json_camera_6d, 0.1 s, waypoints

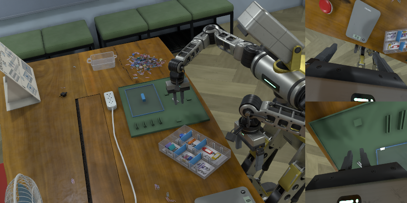R 133 0 2007, 10 81 57, -98 19 -9, 23. L 325 185 1348, 10 81 57, -37 -50 78, 110. Base. Camera 1238, -10 -81 -57
{"right": {"position": [0.133, 0.000, 2.007], "rotation": [0.178, 0.551, -0.815, -0.979, 0.185, -0.089], "gripper": 0.023}, "left": {"position": [0.325, 0.185, 1.348], "rotation": [-0.922, 0.295, -0.250, -0.372, -0.503, 0.780], "gripper": 0.110}, "base": [0.000, 0.000, 0.000]}

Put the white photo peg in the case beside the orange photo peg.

{"right": {"position": [0.126, -0.018, 2.041], "rotation": [0.337, 0.513, -0.789, -0.936, 0.274, -0.222], "gripper": 0.023}, "left": {"position": [0.325, 0.184, 1.349], "rotation": [-0.922, 0.295, -0.250, -0.372, -0.503, 0.780], "gripper": 0.110}, "base": [-0.001, 0.000, 0.000]}
